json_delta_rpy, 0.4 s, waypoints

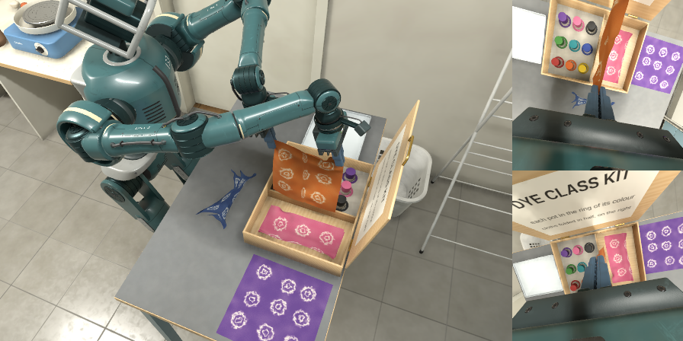R 652 -24 305, 30 -1 -96, -1 -100 1, 2. L 467 -27 306, 27 0 -96, 0 -100 0, 2. Base. Camera 720 -674 1091, -26 55 -79, 93 37 -5

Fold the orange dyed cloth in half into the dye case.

{"right": {"position": {"x": 4.3, "y": -8.0, "z": -37.3}, "rotation": {"roll": 0.2, "pitch": -0.9, "yaw": 0.0}, "grip": 0.00}, "left": {"position": {"x": 3.0, "y": -11.5, "z": -38.6}, "rotation": {"roll": -0.1, "pitch": 0.0, "yaw": -0.4}, "grip": 0.00}}
